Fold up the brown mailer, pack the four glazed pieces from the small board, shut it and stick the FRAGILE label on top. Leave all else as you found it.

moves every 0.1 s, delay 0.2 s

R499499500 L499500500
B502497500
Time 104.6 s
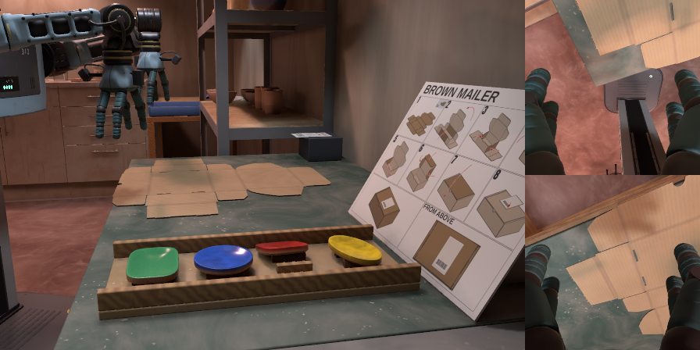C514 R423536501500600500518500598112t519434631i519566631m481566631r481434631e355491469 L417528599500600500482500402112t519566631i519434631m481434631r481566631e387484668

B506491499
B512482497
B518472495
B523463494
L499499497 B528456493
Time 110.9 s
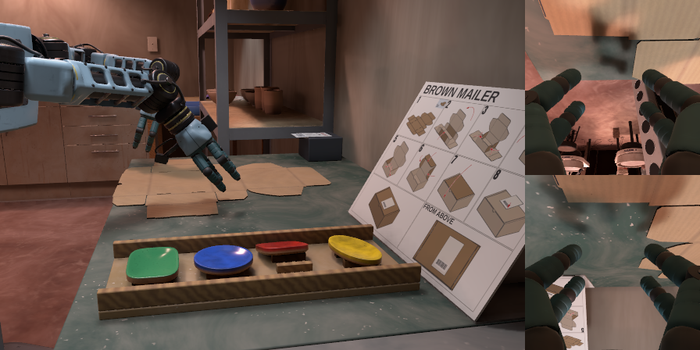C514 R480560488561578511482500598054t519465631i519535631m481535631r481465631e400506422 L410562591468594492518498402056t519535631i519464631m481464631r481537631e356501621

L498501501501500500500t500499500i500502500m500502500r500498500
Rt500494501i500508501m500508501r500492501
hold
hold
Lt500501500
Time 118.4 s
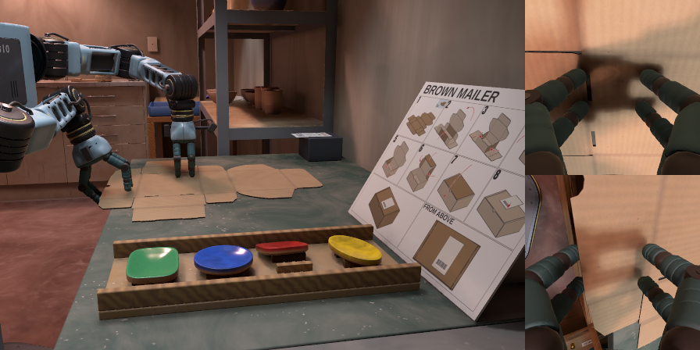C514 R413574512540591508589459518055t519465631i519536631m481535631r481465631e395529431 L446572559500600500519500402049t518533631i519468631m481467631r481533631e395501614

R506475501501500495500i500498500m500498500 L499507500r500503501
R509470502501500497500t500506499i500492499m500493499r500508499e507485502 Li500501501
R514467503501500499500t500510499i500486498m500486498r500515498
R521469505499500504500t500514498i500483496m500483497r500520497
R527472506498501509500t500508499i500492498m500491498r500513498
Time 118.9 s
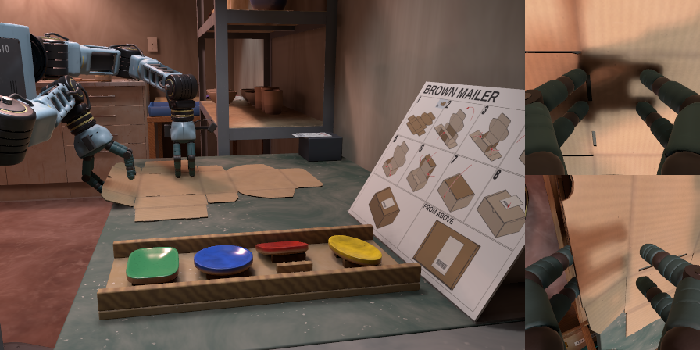C514 R416566512546588509587453518051t518464631i519531631m481531630r481464631e396527432 L446572559500600500519500402049t519533631i519468631m481467631r481533631e395501614

R533478508498500513500t500507499i500495499m500494499r500510499
R536483508498500516500t500505500i500499501m500499501r500506500 Li500500499
R538490508497500517500t500503500i500501501m500501501r500504500 Li500499500
R539495509497500517500t500501501i500503502m500504502r500501501
R537501508498500515500i500504501 Lr500500501
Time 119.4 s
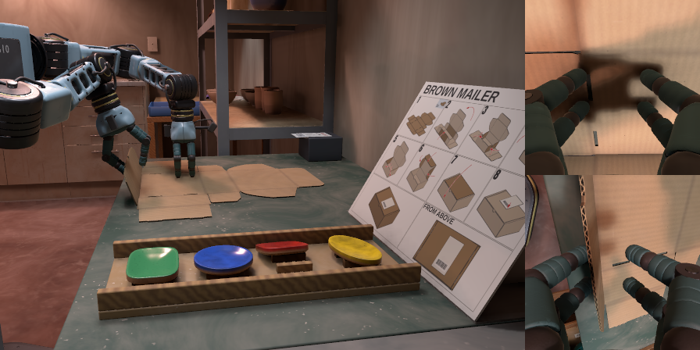C514 R427558514533594506592466519030t518473630i519520629m481519629r481474630e398521436 L446572559500600500519500402049t519533631i519468631m481468631r481535631e395501614

R535506508498500513500t500501500i500504501m500504501r499500500 Li500499500m500500501
R531510506499500510500t500501500 Lm500500501r500499500
R524511505499500507500m500503500r500501499 Lm500499500
R508504501i500502500
R490497498500500502500 Li500498500r500498500
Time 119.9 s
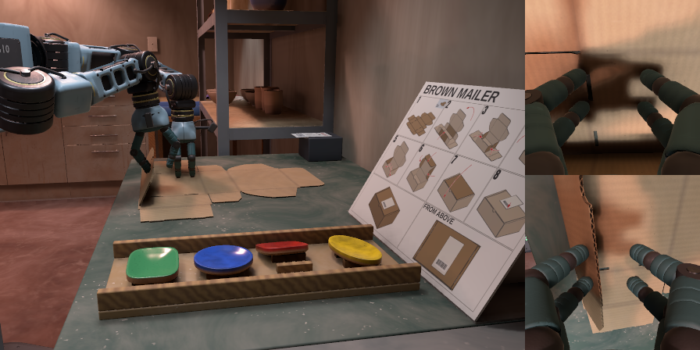C514 R440559517514599502597486520037t518470631i519524630m481523630r481471631e399517447 L446572559500600500520500402049t519533631i519468631m481468631r481535631e395501614

R476494495500500500500r500501500
R468497494501501498500
R464501493501501496500e499510476 Lr500497500
R463504492501500494500 Lm500499501
R462505492501500494500
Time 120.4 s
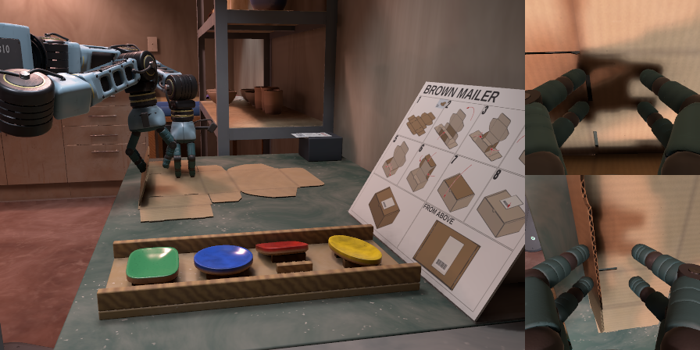C514 R435559516513599503597487519038t518471631i519526630m481525630r481472631e399517446 L446572559500600500519500402049t519533631i519468631m481467631r481535631e395501614

R463506493501500494500t500496500i500507501m500508501r500496500
R473505495t500492500i500509501m500510501r500493500 Lr500496500
R483503497t500493500 Li500498500
Rt500497500i500505500m500505500 Li500498501
hold
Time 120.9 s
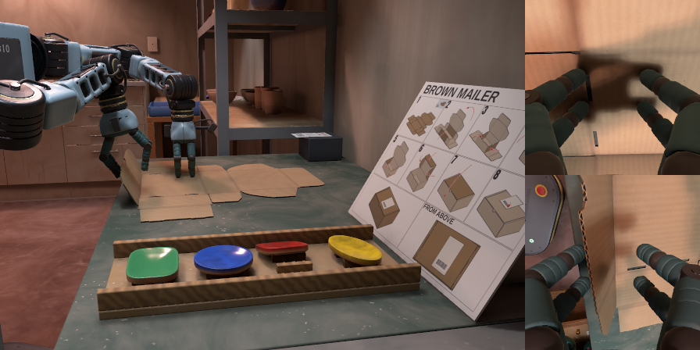C514 R422560514521598504596479519049t518467631i519532631m481532631r481468631e398522438 L446572559500600500519500402049t519533631i519467631m481467631r481534631e395501614

Lr500495500
Li500497501
R500501499t500505500i500495500m500495500r500505500 Lt500503500i500494500m500495501r500498500
R502504499 Lt500504500
R504508499500499500500t500505500i500495500m500495500r500505500 L499505501t500505500i500493500m500494501r500499500
R506511499t500505500i500495500m500495500r500505500 L498494502i500494501m500494501r500500501
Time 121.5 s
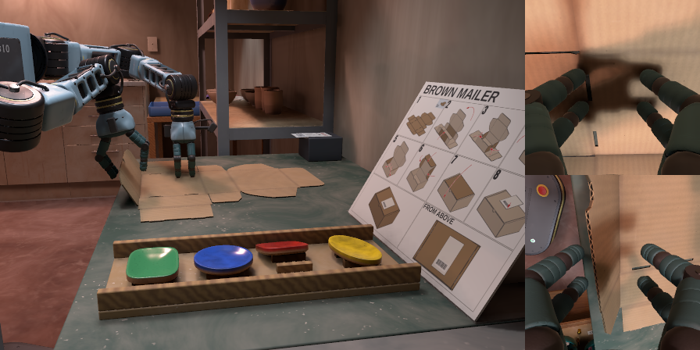C514 R421561513520598504596479519049t518467631i519533631m481533631r481467631e398522437 L446572559500600500519500402051t519534631i519466631m481467631r481534631e395501614

R507513499500498500500t500505500i500495500m500495500r500505500 L497483504499498501500m500493501
R506513499t500505500i500495500m500495500r500505500 L491477511495488503500i500499500m500493501r500500501
R505512498500498499500t500505500i500494500m500494500r500505500 L484476518490476506500t500499500i500503500m500499500r500501500
R505512498500498499500t500506500i500494500m500494500r500505500 L479484524487467508500m500502499r500502499
R505512498t500506500i500494500m500494500r500505500e499502499 L476491529484462510500m500503499e452500516
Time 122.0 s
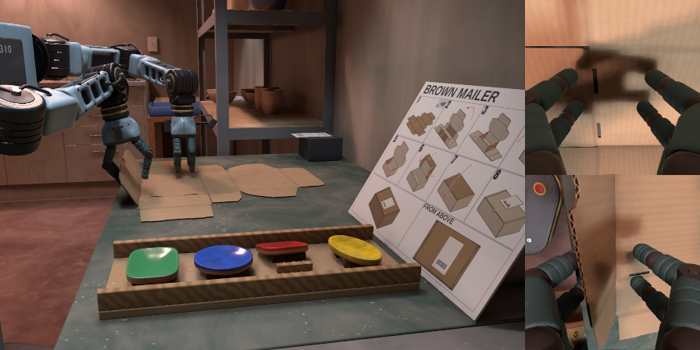C514 R424565513520598504596480521035t518475631i519526631m481526631r481474631e398523437 L445568561498600497525498403061t519538631i519460632m481461632r481534632e393501615

R504509499t500506500i500494500m500494500r500505500 L476496531484459511500t500499500e449502514
R502506499500499500500t500506500i500494500m500494500r500505500 L475497531483458511500i500501500e446503511
Rt500506500i500494500m500494500r500505500 L474498530483458511500e446504507
Rt500506500i500494500m500494500r500505500 L474498530483459511500e445504504
Rt500506500i500494500m500494500r500505500 L474498531483459511500e447504500
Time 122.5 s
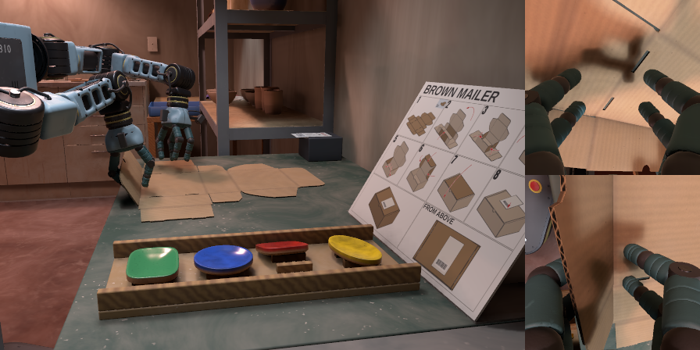C514 R426569513520598504595479523017t518484631i519517631m481517631r481481631e397524436 L436565572493596474571486431057t519536631i519463632m481464631r481536631e375500621

Rt500506500i500494500m500494500r500505500 L474498531483459511500e446503497
Rt500506500i500494500m500494500r500505500 L473499531484459512500e448502494
Rt500500499i500494500m500494500r500505500 L472499530484459511500e448504490
R499499499i500494500m500494500r500505500 L468501527484460511500
Ri500500499m500500499r500505500 L463503522485463510500
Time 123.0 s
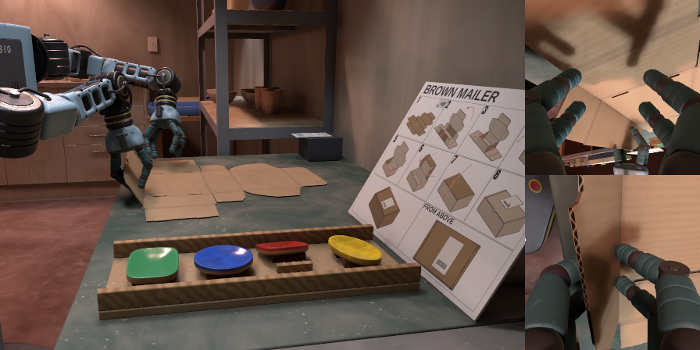C514 R426569513520598504595479523001t518492632i519509632m481509632r481488631e397525436 L426564583501587450598489483057t519536631i519463632m481464631r481536631e353502621

Rt500507498i500491496m500491496r500508497 L456508509489474507500
Rt500520491i500474484m500474484r500525485 L455511495494485504500
Rt500528482i500461468m500460468r500538470 L471508480e476486489
Rt500530479i500458463m500458463r500540465 L491504472e498486498
Ri500459464 L511497473e515492508
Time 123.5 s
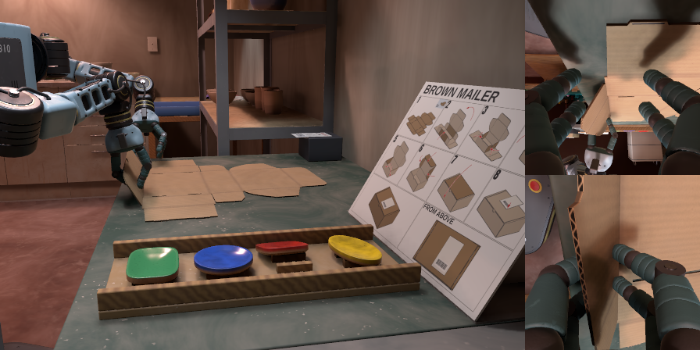C514 R426569513520598504595479523000t518492631i519506631m481506631r481492631e397524436 L412566588515579440597499523057t519536631i519463632m481464631r481536631e332501614

Rm500460464 L524494479
Rt501528480 L531490485
L535489488
L536488486
L537488482m500501500e537504512
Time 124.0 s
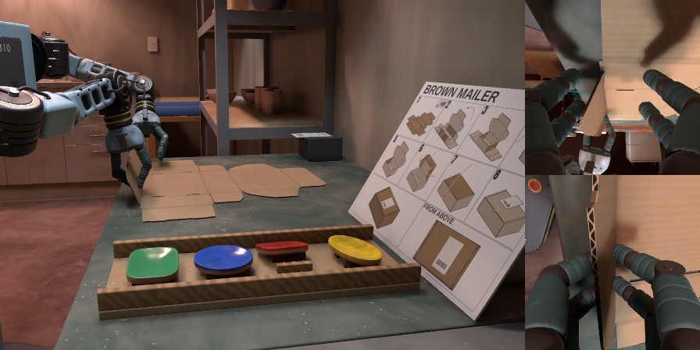C514 R426569513521598504595479523000t519493630i519506630m481505630r481493630e397524436 L417565580514579440597500523057t519536631i519463632m481463631r481536631e335498616

L534490475e536506509
Rt500527482 L529492468m500502500
L521495463
L512498460m500502500
L503500461m500503500
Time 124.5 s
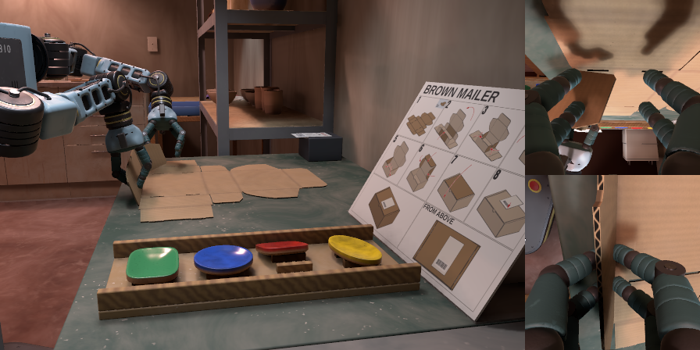C514 R426569513521598504595479522000t519494630i519506631m481505630r481493630e397524436 L431562572514579440597500523057t519536631i519463632m481463631r481536631e349500620

L495502464
L490504469
L487504473
L490503482
L493502489m500498500
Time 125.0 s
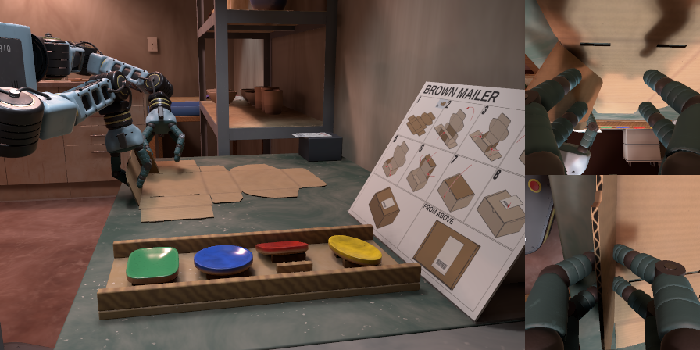C514 R426569513521598504595479523000t519494630i519506631m481505630r481493630e397524436 L431562558515579440597500523057t519536631i519463632m481466631r481536631e356499621

Lm500498500
L498500498m500497501
hold
hold
Lm500498500
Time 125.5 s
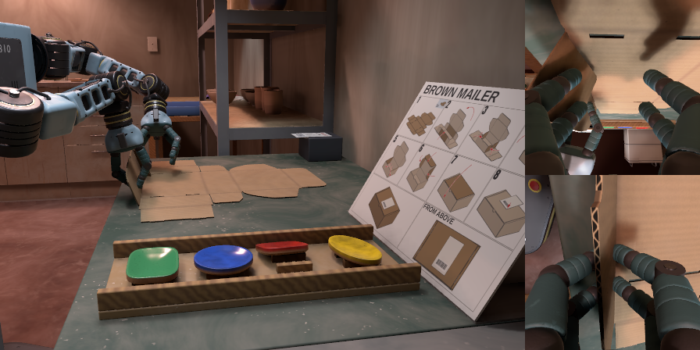C514 R426569513521598504595479523000t519494630i519506630m481505630r481493630e397524436 L430563554515579440597500523057t519536631i519464632m481465631r481536631e356498621

Lm500498500
L500498507t500488500i500512499m500511499r500488500
L502497521e491503500
L504495535t500499500i500502499m500502499r500498500e487505498
L505495543t500491498i500515497m500515497r500485497
R495500495 L506493545499499502500t500481494i500529490m500529490r500471490
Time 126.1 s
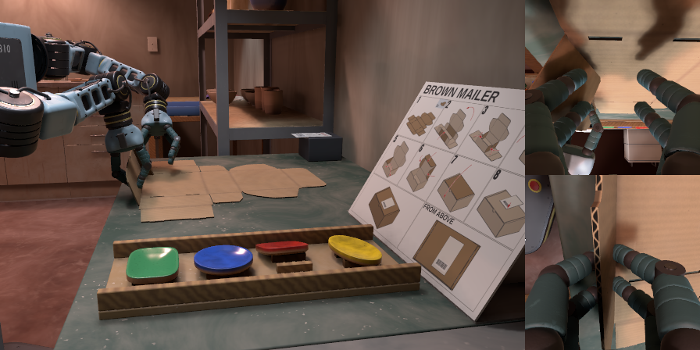C514 R426569513521598504595479523000t519494630i519506630m481505630r481493630e397524436 L430563556515579440597500523041t519528631i519471631m481472631r481529631e355498621

R488500487 L509490543499498505500t500471488i500541480m500540480r500459480
R482500478 L513486531497496511500t500504502i500493503m500492503r500507503
R479500471501501500500 L517481511495493519500
R481499466 L521478494493490525500t500514505i500479508r500518506
R485499460501502501500 L522477483492488529500
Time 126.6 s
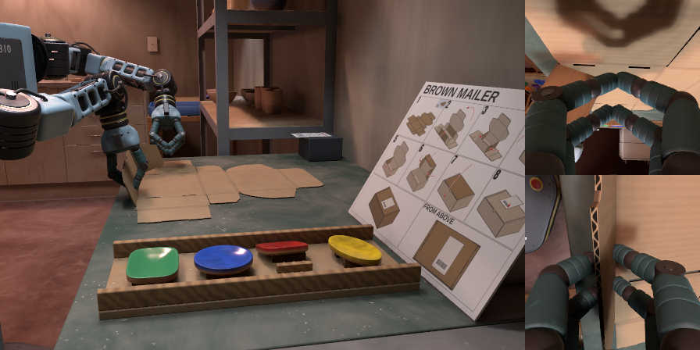C514 R423569510521598504595479523000t519493630i519506630m481505630r481493630e397525433 L433560573512578439597505525000t519510626i519497623m481494625r481507625e353499621

R490498455501502501500 L523480479492487531500
R494497451502502501500 L523483478491487531500
R497497449502502501500 L522488480491487531500m500499500
R498497448503502501500 L522493482491487531500
R499495452504502502500 L522498484491487531500
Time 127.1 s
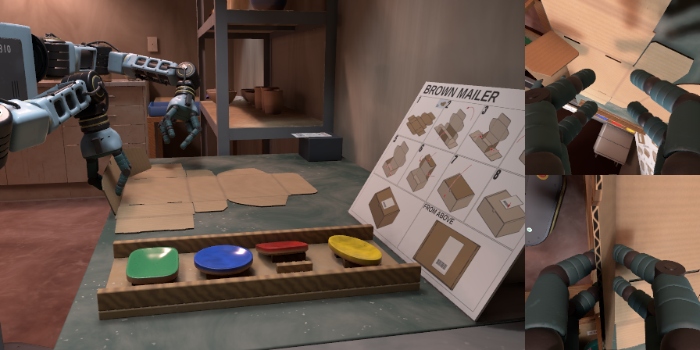C514 R418568495521598506595478521000t519493630i519506630m481505630r481493630e392527417 L441552568493572431583542536032t519524631i519476631m481477631r481524631e371499621

R499493457506501502500e474494457 L522502485491487531500
R499490466509501502500 L521505486491487531500
R500489475511501502500 L521507487491486531500
R500488483512501503500t500527483i500459463r500539465 L521508487491486530500
R500487488513500503500 L521509487492486530500
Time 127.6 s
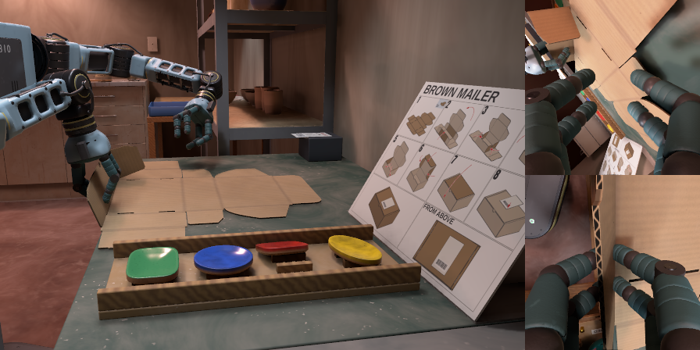C514 R418566477519597512596479518000t519493630i519506630m481505630r481493630e383526399 L450551562478557421551576541032t519524631i519476631m481476631r481524631e388501617

R500489491511500503500 L518513485492488528500
L514518481494490523500
L508518482496493516500
L503513487498496509500
hold
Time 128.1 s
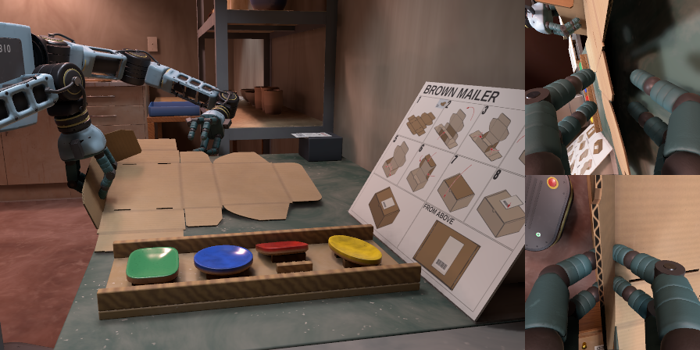C514 R418562472516595526597480515000t518493630i519505630m481505630r481493630e376525391 L458555556474537411510593536032t519524631i519476631m481476631r481524631e401505610

hold
hold
hold
hold
hold
hold
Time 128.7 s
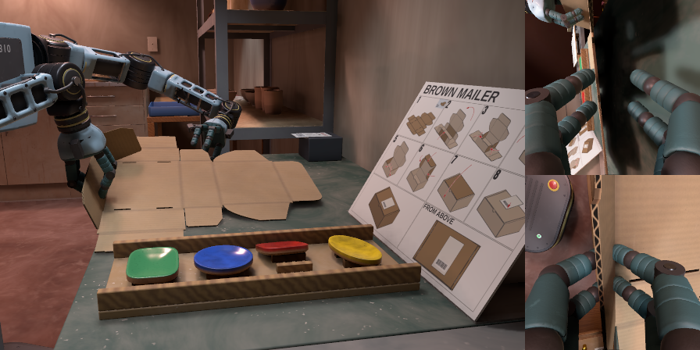C514 R418562472516595526597480515000t518493630i519505630m481505630r481493630e375525391 L459558553474533409501594534032t519524631i519476631m481476631r481524631e404507608

R498500500
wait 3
L500496492501499502500e504495498
L501493484502498504500e504494498
L501494475
L502497468502499503500
R499499499 L501501464
L502503461
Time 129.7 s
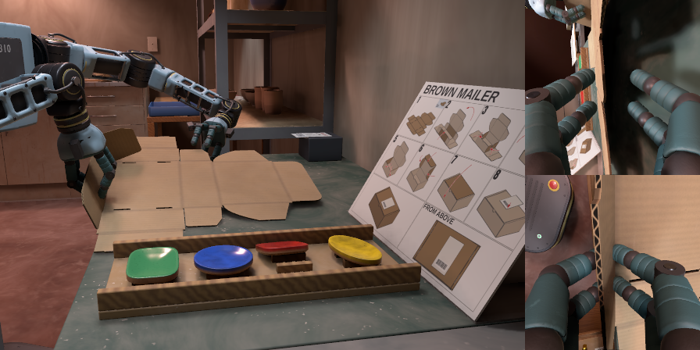C514 R418562473516595526597480515000t518493630i519505630m481505630r481493630e375525391 L459557550474534410498593536032t519524631i519476631m481476631r481524631e404506608

L502504461
L501505462
L501504467
L501503473
L500502482
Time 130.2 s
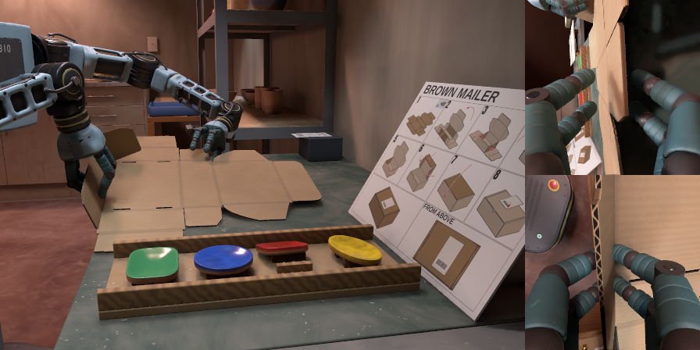C514 R418562472516595526597480515000t518493630i519505630m481505630r481493630e375525391 L461558535474534410497593537032t519524631i519476631m481476631r481524631e408507604

hold
L499500496
hold
hold
Lt500496500i500505500m500506500r500495500
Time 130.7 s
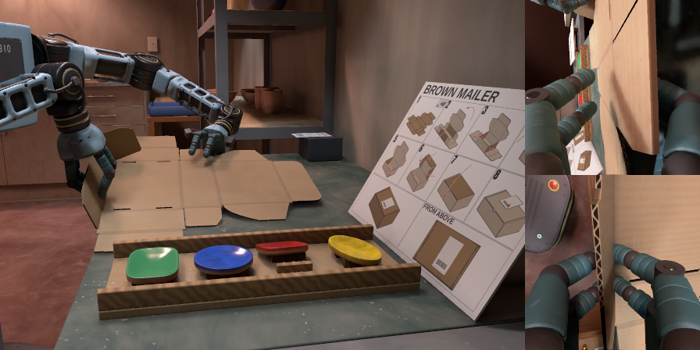C514 R418562472516595526597480515000t518493630i519505630m481505630r481493630e375525391 L461560528474534410497593536032t519524631i519476631m481476631r481524631e410508602

hold
Lt500496500i500505500r500495500
Lt500496500i500505500m500506500r500495500
Lt500496500i500505500m500506500r500495500
Lt500496500i500505500m500506500r500495500
Lt500496500i500505500m500506500r500495500
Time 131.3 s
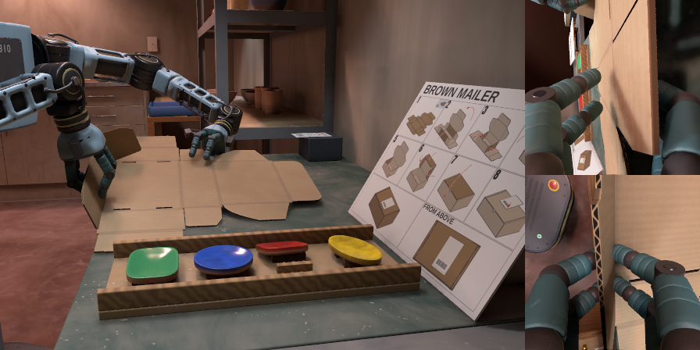C514 R418562472516595526597480515000t518493630i519505630m481505630r481493630e375525391 L461560528474534410497593536020t519519631i519482631m481483631r481518631e410508602

Lt500496500i500505500m500506500r500495500
Lt500496500i500505500m500506500r500495500
Lt500496500i500505500m500506500r500495500
Lt500496500i500505500m500505500r500495500
Lt500496500i500505500m500501500r500499500
